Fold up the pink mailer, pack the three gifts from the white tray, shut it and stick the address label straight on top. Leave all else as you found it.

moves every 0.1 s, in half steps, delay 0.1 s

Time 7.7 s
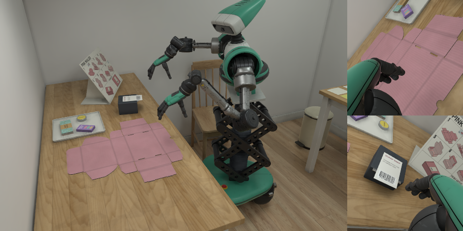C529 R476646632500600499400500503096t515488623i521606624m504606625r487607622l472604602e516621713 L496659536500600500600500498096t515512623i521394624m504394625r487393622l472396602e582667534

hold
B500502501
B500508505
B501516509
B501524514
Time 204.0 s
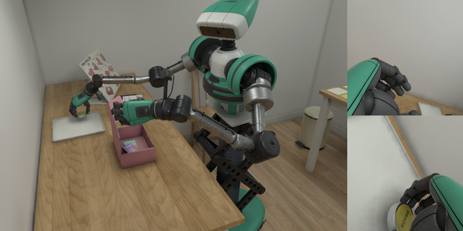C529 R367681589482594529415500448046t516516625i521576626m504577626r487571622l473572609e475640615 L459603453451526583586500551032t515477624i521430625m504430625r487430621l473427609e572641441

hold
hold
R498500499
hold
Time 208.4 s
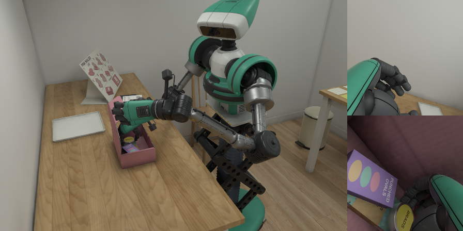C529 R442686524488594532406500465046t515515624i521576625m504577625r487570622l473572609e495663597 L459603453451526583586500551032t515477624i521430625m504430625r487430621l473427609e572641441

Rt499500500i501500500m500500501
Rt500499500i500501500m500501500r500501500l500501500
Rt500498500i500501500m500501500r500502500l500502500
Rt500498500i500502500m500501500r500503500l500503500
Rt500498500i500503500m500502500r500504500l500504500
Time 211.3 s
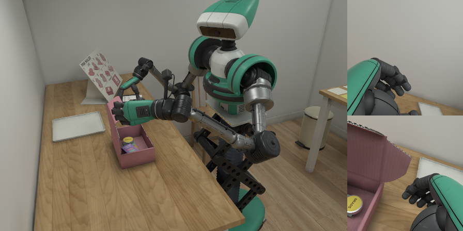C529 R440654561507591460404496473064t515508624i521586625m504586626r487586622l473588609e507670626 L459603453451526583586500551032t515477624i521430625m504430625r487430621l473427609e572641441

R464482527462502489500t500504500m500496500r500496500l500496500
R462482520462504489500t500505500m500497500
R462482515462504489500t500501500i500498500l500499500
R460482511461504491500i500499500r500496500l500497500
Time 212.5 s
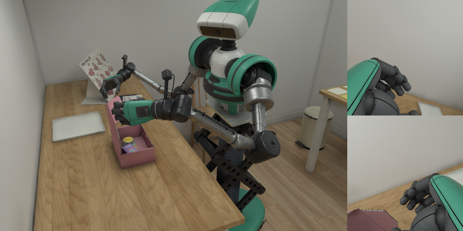C529 R417641568518530406402500481037t515521625i521573625m504573626r487572622l473575609e506671617 L459603453451526583586500551032t515477624i521430625m504430625r487430621l473427609e572641441

Rt500502500i500498500m500498500l500499500
R501500498500500500500t500505499i500497500m500497500
Rt501511497i500494499m500496499
Rt500499500i500499500m500499500
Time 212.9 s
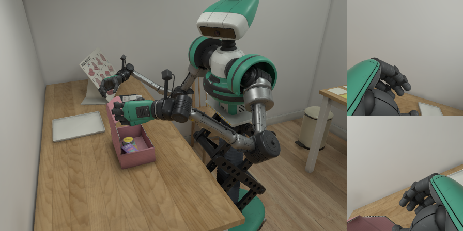C529 R416641568517526405402500482029t515526624i521570625m504570625r487571622l473573609e505671617 L459603453451526583586500551032t515477624i521430625m504430625r487430621l473427609e572641441

R498500496i500502500m500501500 L499506502
R498506472i500503501 L492538509
R498512446500498500500e501502493 L486574517
R495518431e500500500 L480598520500498500500
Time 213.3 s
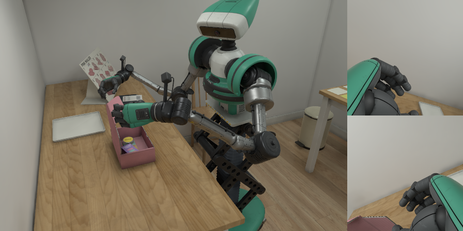C529 R415642565518526405402500482031t515524624i521570625m504570625r487571622l473573609e505671616 L458608454451526583586500551032t515477624i521430625m504430625r487430621l473427609e572642442

R496518434500498500500 L478600520
R496512458 L478600523
L479600525
L481598523
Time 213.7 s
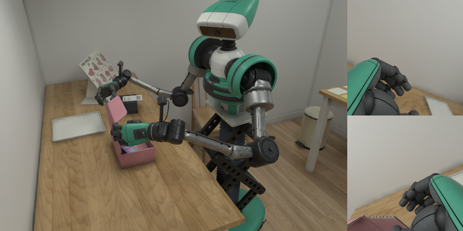C529 R414645554519526405402500480032t515524624i521570626m504571625r487571622l473573609e505671614 L453628458450526583586500551032t515477624i521430625m504430625r487430621l473427609e574651448

R503500497t500502500i500497500m500498500r500497500l500498500 L479594525500498500500t500497500i500502500m500503500r501502500l499502500
R506506474t500503500m500499500l500497500e503500513 L475568536i500501500m500501500
R510514451t500508499i500495499m500498500e505502509 L470538548t500492499i500503500m500502500l500502500
R513518438t500501500i500499500m500499500r500499500e507504495 L465516557t500499500i500499500m499500500
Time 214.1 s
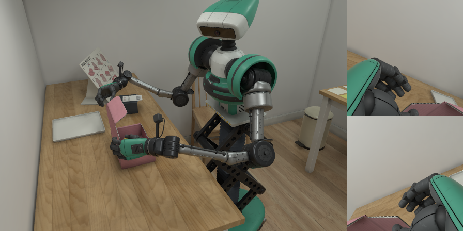C529 R415645551519526405402500480027t515526624i521567626m504569625r487569622l473571609e505671615 L449645465450525583586500552028t515474624i521431625m504432625r488432621l472429609e574658454

R513516441t500504499i500497499m500498500e506506490 L468514554t500495499i500503500m500502500
R509510461t500497500i500501500e503502497 L479508534t500502500i500501500m500501500
Rt500498501
hold
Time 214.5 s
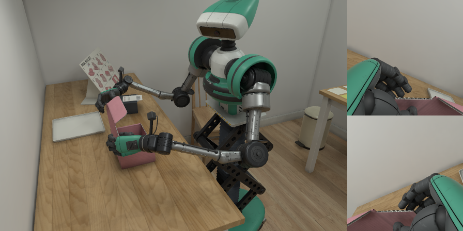C529 R417648541519526405402500480023t515528624i521566625m504567625r487568622l473570609e506671614 L443647473450526583585500552023t515472624i521433625m504433625r488432621l473430609e569660457

Rt500501500i500499500m500498500r500497500l500497500 Lt500499500i500502500m500503500r500502500l500503500
Rt500505500i500496500m500495500r500495500l500495500 Lt500497500i500504500m500505500r500504500l500505500
Rt500505500r500495500l500495500 Li500504500m500505500l500505500
Rt500504500i500496500m500495500r500495500l500495500 Lt500497500i500504500m500505500r500504500l500505500
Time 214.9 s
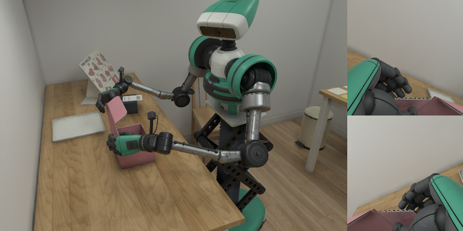C529 R417648541519526405402500480019t515530624i521564625m504564625r487564622l473567609e506671614 L443647473450526583585500552020t515471624i521435625m504437625r488435621l473433609e569660457

Rt500504500i500496500m500495500r500495500l500495500 Lt500497500i500504500m500505500r500504500l500505500
Rt500504500i500496500m500495500r500495500l500495500 Li500504500m500505500r500504500l500505500
Rt500504500i500496500m500495500r500494500l500494500 Lt499497501i500505500m500505500r500504500l500505500
Rt500504500i500496500m500495500r500494500l500494500 Li500505500m500505500r500504500l500505500
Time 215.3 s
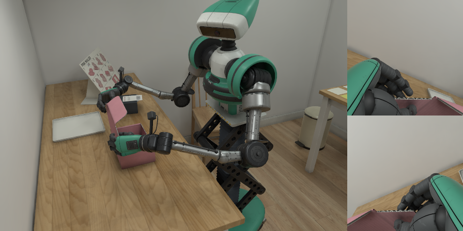C529 R417648541519526405402500480009t515535624i521559625m504558625r487558622l473560609e506671614 L443647473450526583585500552011t516468624i521440625m504443625r488439621l473440609e569660457

Rt500504500i500496500m500495500r500494500l500494500 Lt500496500i500505500m500505500r500504500l500505500
Rt500504500i500496500m500495500 Lt500494500i500505500m500505500r500504500l500505500
Rt499500500i500495500r500499499 Lt500494500i500505500m500503500r500504500
Ri500495500m500499500 Lt500498499i500501499m500501499r500505500l500504500
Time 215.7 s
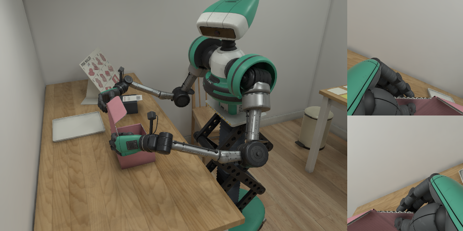C529 R417648541519526405402500480002t515537625i521554625m504553626r487553622l472554610e506671614 L443647473450526583585500552002t515464625i521446626m504448626r488444621l472446610e569660457

Rt500507498i500499499m500498499r500498499 Lt501493497i500502498m500502498r500507500l500501499
Rt501514496i500498498m500497498r501499500l500499499 Lt501488495i499504498m500503498l501502499
Rt502517494i500496497m500496498r501498499 Lt502485494i499505498m500504498r500501499
Ri499494498r501497499e491492532 Lt501486495r500503499l501500500
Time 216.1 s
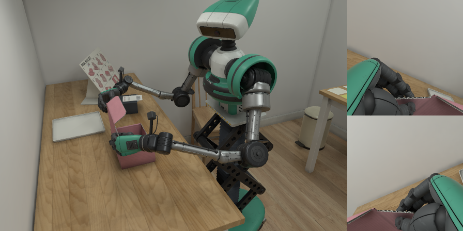C529 R417648541519526405402500480000t515539625i521553625m504553626r487553622l472554609e506671614 L443647473450526583585500552000t515463624i521449624m504449625r488449622l472447609e569660457

Ri499493498m501494498e484482565 Li500505498
R502500501t501514495m501494497r500498499e479472581 Li500506498r500502499
Rr500498499e478466579 Lr501503499l499500500
R502502501e477460574
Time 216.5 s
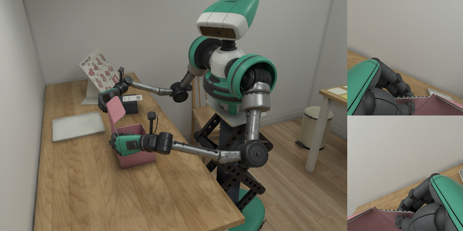C529 R417648541519526405402499480000t515539624i521553625m504552626r488552621l472553609e504668624 L443647473450526583585500552000t515462624i521449625m504449625r487449622l473447609e569660457

R502502501500500497500e475456570
Re474452565
R502504501e475448558
Re476444553
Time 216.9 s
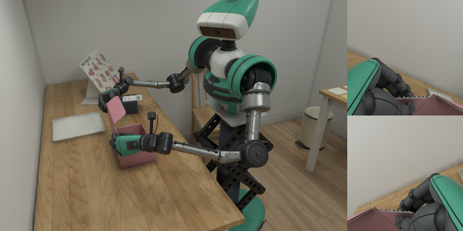C529 R417648541519526405402500480000t515539624i521552625m504552625r488552621l473553609e499660639 L443647473450526583585500552000t515462624i521449625m504449625r488449622l472447609e569660457

R503506503501506498500e483448548 L503500503498494499500
R509508505501520498500 L510502506500480497500
R520506504501530498500 L517502511501470498500
R526504501500534500500 L520500514500464500500r500504498
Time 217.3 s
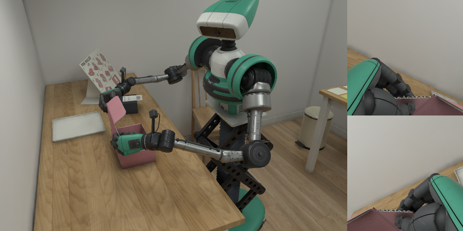C529 R418648541511526404401500489000t516539624i521552625m504552625r488553621l473553609e496650648 L444647474443526578581500559000t515463624i521449625m504449625r488449622l472447609e571660457

R525504498500536500500 L516500516500462500500
R522502495500538500500 L513500516500462500500
R522502492500540500500 L511502517503462500500
R521500491498540499500e570578413 L512502520503462500500
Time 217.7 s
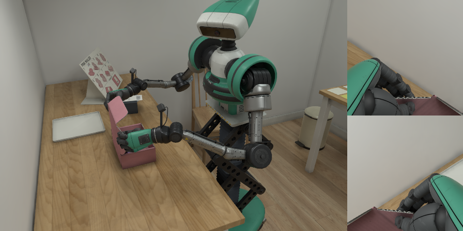C529 R422648542487526404401499513000t516539624i521552625m504552625r487553622l473553609e506661645 L447647476426527561564501577000t515463624i521449624m504449625r487449622l472446609e577668467

R522500490498540499500e568566406 L510502522503460500500e491544613
R519500487498540499500e566556399 L508502525501460498500e489532603
R520500483498540499500e564544399 L505502525501462498500t501488496m500503499r501505498e487522593
R520500483498540499500e552530410 L504502527501462498500e485514586
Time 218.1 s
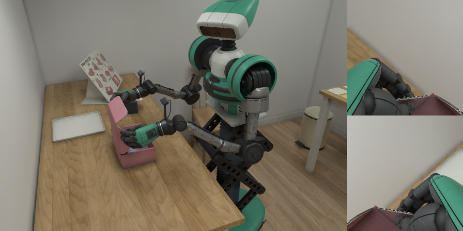C529 R425648541462526411408499539000t516539624i521553625m504552625r488552621l473553609e520674628 L449647479412526539541501591000t515462624i521449625m504449625r487449622l472447609e576677488

R518500481500540500500e539518423 L500502528503462500500e483508580
R515500479500540500500e524510431 L497502529503462500500e478504570
R513500475498538499500e511504434 L493502530501462498500e473498561
R513500469498538499500t499513496i500493497e500500435 L488502537501462498500e465496551
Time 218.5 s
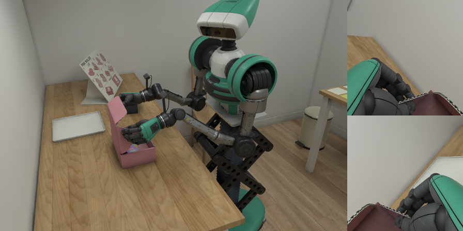C529 R428648538440526424421499562000t516539624i521553625m504552625r488551621l473553609e528678613 L449647482405526515516500599000t515462624i521449625m504449625r487451621l472447609e573679503

R522502471499532502500e495498456 L493506539502468501500e473496529
R537512487496520505500e498500509 L517514535499482504500e510502488
R551526504495506506500e517504545 L538526532498496509500e544506451
R558538512496498507500e537504555 L547538531498502509500t499489497m501505498e561504436
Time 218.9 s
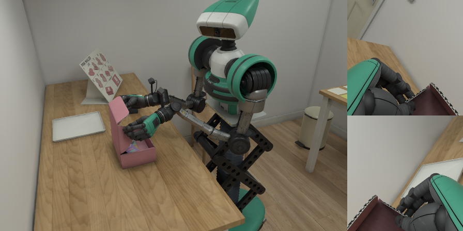C529 R432649536426524437435499576000t515541624i521556626m504555626r488552621l473553609e528678607 L451648487403524496496502600000t516462624i521446625m503447626r487451622l472447609e570679508

R555546512496498507500t500511496i499491497m501490496e548502551 L545548527498504509500e564500452
R548552511496498507500 L539556525496504507500e563496475
R539558509495498506500t501511496i499489496m501489494 L532562521496504507500e560496488
R532564509495498506500 L526566519498502506500e549496491
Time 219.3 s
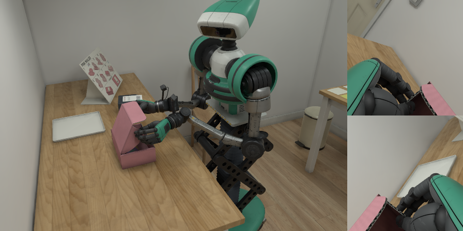C529 R443657539425517436435496576001t515541624i522558626m505556627r488552621l473553609e535679618 L461656492401516496496504600001t515462624i521445626m504447626r487452621l472447609e582679499

R525558505498498506500 L518558515498502506500
R513536500 L509536511t499490496i499511496m500506497r500501500
R504514498500498500500 L499516507
Rt502512496l495501501
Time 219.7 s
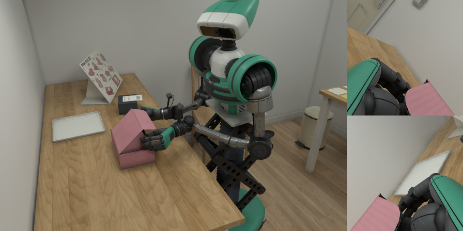C529 R447665541425513436435494575001t515540624i522556626m505555626r488551621l476553608e540678624 L465664493401512496496505600001t515462624i522444626m504448626r488453621l473447609e590678497

hold
Rt502510496i498492497m500492496l496501501 Lm501504498
Rt501504499i499497499m500497499l497500500
Rt499500500i501500500m500501500l500500499
Rt500499500i501501500r500501500l500501500
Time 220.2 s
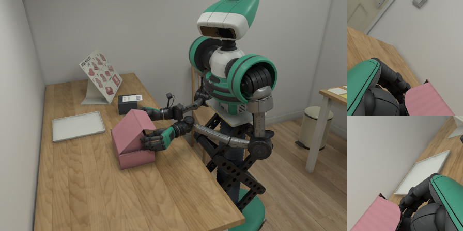C529 R447666541425513435434494575002t515539625i522557626m505555626r488551621l477554609e540678624 L465665493401512496496505600001t515462624i522445626m504448626r488453621l474447609e590678497

Rt500498500i500501500m500502500r500503500l500502500
Rt500498500i500501500m500502500r500503500l500502500
Rt500495500i500503500m500505500r500505500l499505500 Li498512495l497500500
Rt500491500i499508499m500511499r499513501l497514500
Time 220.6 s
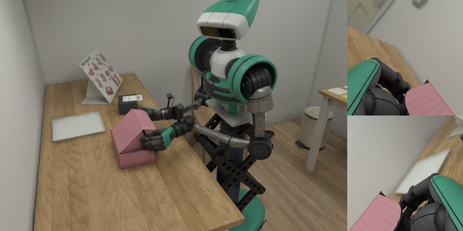C529 R447666540425513435434495575008t515537625i523561627m505558627r488554621l478556608e540678624 L465665493401512496496505600001t515462624i522445626m504448626r488453621l474447609e590678497

Rt500490500i499510498m499510499r500510501l496515500 Li499513495
Ri498507498m499506499r500506500l495512500 Lt500490497i500513495l500501500
Rr500504500l494508500
Ri499499500r500504500
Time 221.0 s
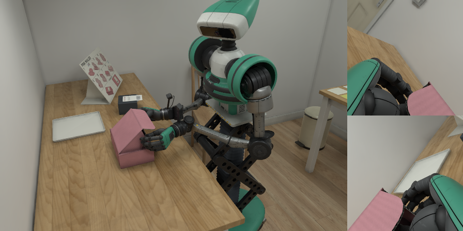C529 R447666540425513435434495575028t515527625i521571625m504569625r488565621l474572608e541678624 L465665494401513496497505600000t515463624i522447625m504449625r487453621l473448609e590678497

Ri500497501l498500501
R511496512i501496501m500498500r500501500l501496501
R528494526i501496500m500498499 Li498511495m500503499l499499500
R539492535i500496500l501497500
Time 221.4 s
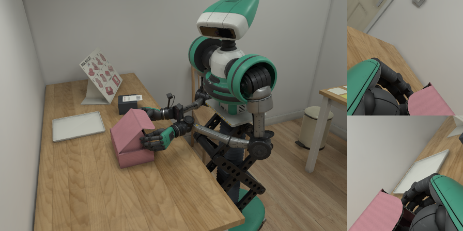C529 R448666542425513435434495575028t515526625i521570626m504569626r488569622l471572609e541678625 L465665494401513496497505600000t515463624i522448625m504449625r487453621l474449609e590678497

R539492538i500497500m500498500
R513490547508492496500
R478484560522484492500t500499500i500501500m500501501l500501500e479468581
R460478557529476490500r500501500e454462589
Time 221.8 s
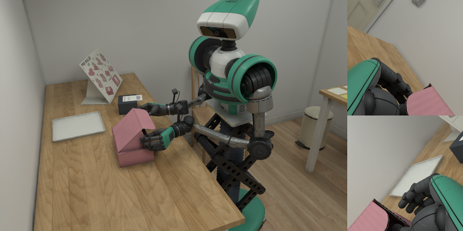C529 R454664550428517433431493572026t515526625i521566626m504567625r488568622l472570609e546675634 L465665494401513497497505600000t515463624i521449625m504449625r487453621l473448609e590678497

R460474545530474489500m500501500e442456582
R468474528530474489500t500498500i500502500m500502500r500502500l500501500e434456570
R475472518532474490500t500499500i500501500m500501500r500501500e427450562
R479476509533474489500t500497500i500503500m500503500r500503500l500503500e424448554
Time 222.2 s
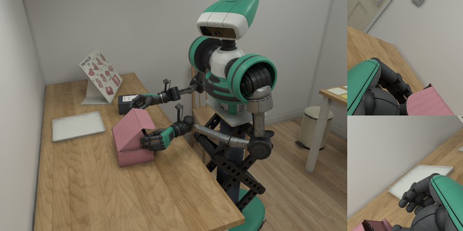C529 R447660558442536427419485557029t515524625i521569626m504569626r488570622l472572609e535666651 L465665494401513497497505600000t515463624i521449624m504449625r487453621l473448609e590678497

R479474506533474489500t500499500i500501500m500501500r500501500l500501500e423442545 Lt500488496i499509496m500502499r501502499
R481476505533474489500t500496500i500504500m500504500r500503500l500504500e424438538
R482476503532474490500t500499500i500501500m500501500r500500499l501500500e426434532
R482474500530474489500t500496500i500504500m500504500r500504500l500504500e430434525
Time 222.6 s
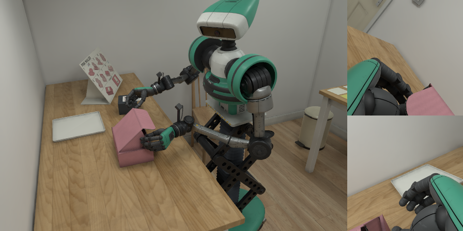C529 R443655559458557429409480537035t515522625i521572626m504572626r488572622l472575609e520655660 L465665494401513497497505600000t515463624i521449624m504449625r488452621l473448609e590678497

R482474500532476487500t500499500i500501500m500500499r500501500l500501500e433436517
R483474499532474487500t500496500i500505500m500504500r500505500l500505500
R485476496532474490500t501500500i500500499m500501500r500501500l500500499
R486478491530474489500t500496500i500504500m500505500r500504500l500504500
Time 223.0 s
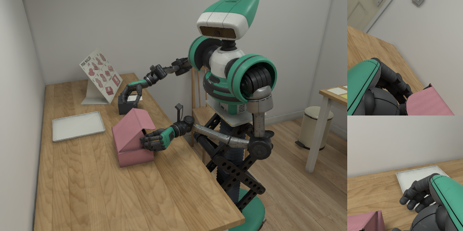C529 R440651559475574437403482516041t515519625i521575626m504575625r488576621l473578609e507642664 L465665494401513497497505600000t515463624i521449624m504449625r488452621l473448609e590678497

R489478485530474489500t500499500i500501500m500501500r500500501l500501500
R494478479532474487500t500495500i500505500m500504500r500504500l500504500
R500480472532474490500t500499500i500501500m500501500r500501500l500501500
R509482461532474490500t500496500i500503500m500503500r500503500l500503500
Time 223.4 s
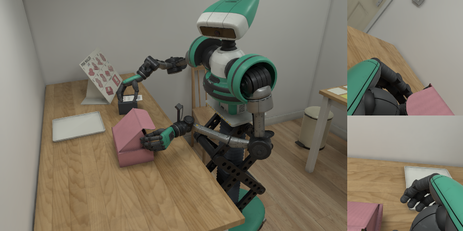C529 R439647557492587452401488495047t515516625i521578625m504578625r487579622l473581609e496639659 L465665494401513497497505600000t515463624i521449624m504449625r488452621l473448609e590678497

R518486450530474489500t500499500i500501500m500501500r500501500l500501500
R524486444530474489500t500497500i500502500m500502500r500502500l500502500
R526486441532474490500t500499500l500501500
R527486437532476490500t500498500i500502500m500502500r500502500l500501500
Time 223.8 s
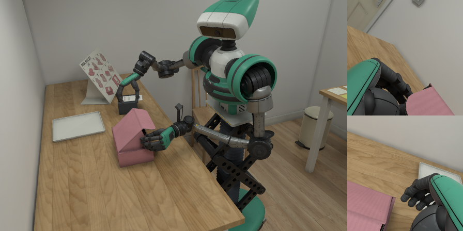C529 R444644547506596471403498476052t515514625i521580625m504580625r487581622l473583609e484639643 L465665494401513497497505600000t515463624i521449624m504449625r488453621l473448609e590678497

R527490434532476490500l500501500
R530496426530474489500
R534502416529474490500e462462395
R537512403528478492500e468450398
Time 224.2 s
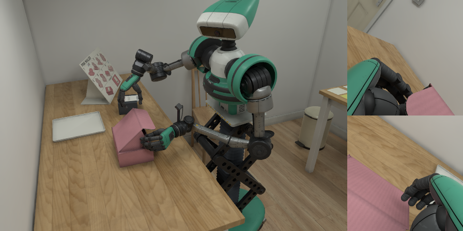C529 R450643534516599495409513460054t515512625i521582625m504582625r487582622l473584609e474636623 L465665494401513497497505600000t515463624i521449624m504449625r488452621l473448609e590678497

R536520397525480492500e476442401
R526516425515488494500e488456430
R511508468
hold
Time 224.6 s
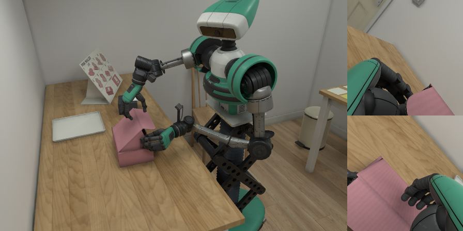C529 R457646517520597512415524453054t515512625i521582625m504582625r487582622l473584609e469626604 L465665494401513497497505600000t515463624i521449624m504449625r488452621l473448609e590678497

L499500502
R499500502
hold
hold
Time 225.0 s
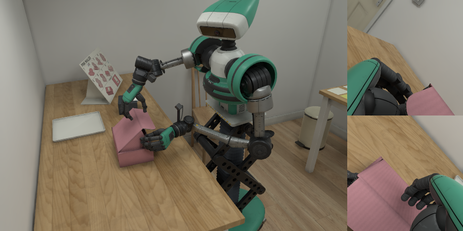C529 R457646518520597511415523453054t515512625i521582625m504582625r487582622l473584609e469625604 L465665494401513497497505600000t515463624i521449624m504449625r488452621l473448609e590678497

R498500499
hold
hold
hold
R503514503499502504500 Lt501484494i499510495r500503498
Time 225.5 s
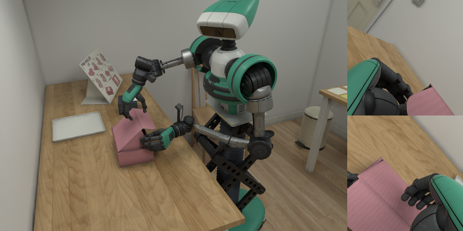C529 R457646517520597511415523453054t515512625i521582625m504582625r487582622l473584609e469625603 L465665494401513497497505600000t515463624i521449624m504449625r488452621l473448609e590678497

R505530507495506509500 Lt501483494m501503498
R505540509494508510500 Lt500494499i500503499m500501500r500501500
R505534509494508510500 L503500500t500501500i500499500m500499500r500499500
R503522505496506507500 L520498501t500502500i500499500m500498500r500499500l500498500
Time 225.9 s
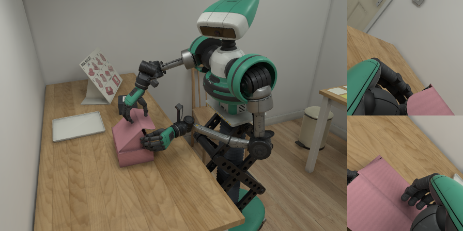C529 R457652518515599508412517456054t515512625i521582625m504582625r487582622l473584609e469628606 L465665494401513497497505600000t515464625i521448624m504449626r487452621l473448609e590678497

L541494501t500502500i500498500m500498500r500498500
R502504501 L554492501t500502500i500497500m500497500r501497500l500497500
Ri499499500 L555490491t500497499i500500501m500502500r500498501l499501500
Rm500499500 L539486454i500502501
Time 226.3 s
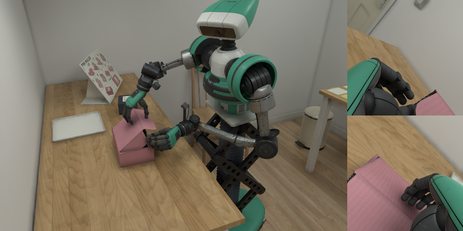C529 R457653519512599506411514457055t515512625i521582625m504582625r487582622l473584609e470630608 L473664494401513497497505600006t515467625i521446624m504446626r488449621l473445609e597676496

L518482419497504497500i500503501e531478438
L500482416488514493500t501494499i500501499m500501499e520472417
L489484436481522489500t502482494i499508496m500504497e513466409
Rm500499500 L484486457476526488500t504470487i498514493m501508496
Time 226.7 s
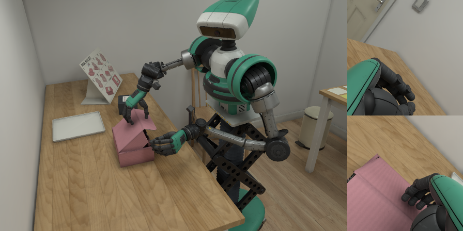C529 R457654519513599506411514457055t515512625i520582625m504582625r487582622l473584609e470630608 L476662481401517502504510599000t515461624i521449625m504450625r487449622l472447609e604672485

Ri501499500 L482486472475528487500t504470484i498516492m501508496
L481490479474530484500t503480490i500513494m500505498
L480490480474530484500t502489495i501508497m499503499
L479492482476528485500t500499499i499503499m499501500
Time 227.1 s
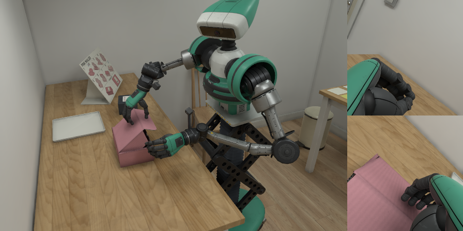C529 R457654519513599506411514457055t515512625i521582625m504582625r487582622l473584609e470630608 L472660475406528518525525593000t515454622i522448625m504451624r487449622l472447609e605664468

L479492485476528485500t500505501i500500501m500499501e483436421
L479490485476528485500i500501500e482428422
L479490485475530487500e480424428
L478492486475530487500t500494498i500504498m500501499
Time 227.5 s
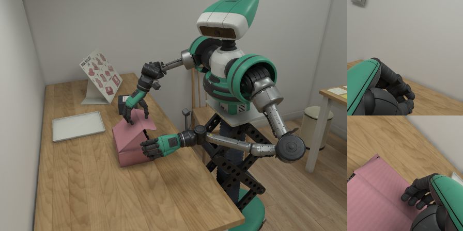C529 R457654519513599506411514457055t515512625i521581625m504582625r487582622l473584609e470630608 L468658472414541530546536581000t515459623i521448626m504451625r487449622l472447609e602651453

Ri500499500 L479494488476530485500t503479491i499511495m501506497
L481494489476530485500t505467480i498518490m501510494
L481496492475530487500t504474486i498515493m501508496
L481496495475530487500t502485492i499510495m500505497
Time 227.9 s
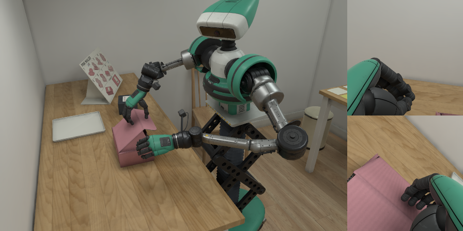C529 R457654519513599506411514457055t515512625i521581625m504581625r487582622l473584609e470630608 L465658470426555538565543563000t514453620i521449625m504452624r487449622l472447609e597637442

L481498495475530487500t502494497i502506498m500502499
Rm500499501 L481498497475530487500t501503500i503502500m499500500
L483500499476530488500t500508502i500499501m500499501
L484500500478528489500
